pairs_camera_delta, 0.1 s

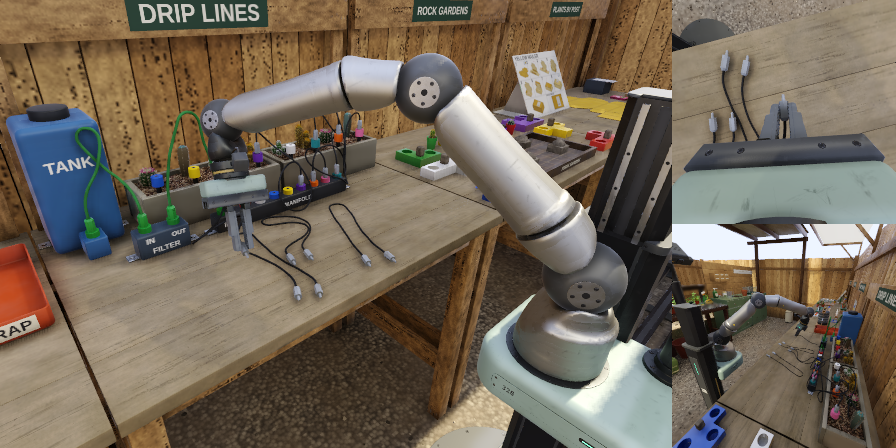R -172 36 776, 14 98 12, -86 18 -49, 12. Camera 495, 2 -88 -48

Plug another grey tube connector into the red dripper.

position x=+2 y=-51 z=+37 rotation rx=+10.2 ry=-6.5 rz=+5.9 grip=-12
